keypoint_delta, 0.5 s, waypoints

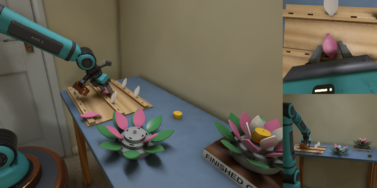R -175 379 837, 32 87 36, 77 -3 -63, 56. Camera 406, 1 42 91, 100 -2 0

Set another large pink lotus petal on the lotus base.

R500500500515500488484501513
